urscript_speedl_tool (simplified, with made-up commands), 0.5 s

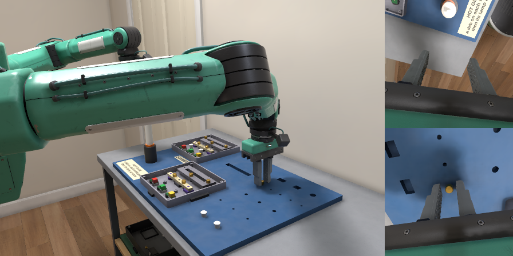R 175 406 829, 0 100 0, -86 0 -51, 23. L -212 217 1088, 0 100 0, -78 0 -62, 60. Base. Camera 438, -1 28 96, 100 5 0

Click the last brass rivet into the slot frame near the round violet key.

right: speedl(in_tool([-0.003, 0.001, -0.025, 0.00, 0.00, 0.00]), a=5)
right: rq_move(255)
left: speedl(in_tool([0.000, 0.000, 0.000, 0.00, 0.00, 0.00]), a=5)
left: rq_move(116)
set_base([0.000, 0.000, 0.000])
